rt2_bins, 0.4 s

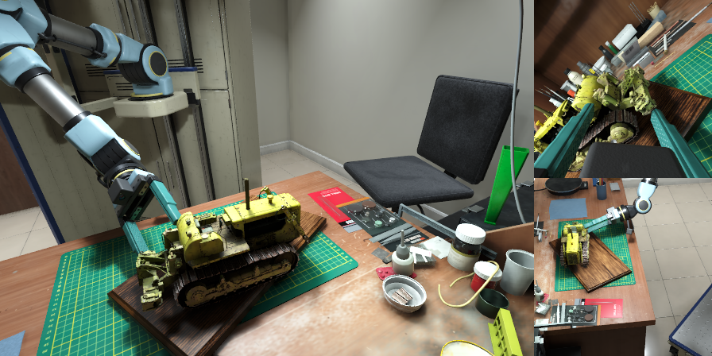R 553 -644 73, 79 -55 -27, -53 -40 -75, 73. Camera 825 -914 332, -30 85 -43, 95 30 -6

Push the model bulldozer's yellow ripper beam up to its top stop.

0 128 128 131 113 146 127 25
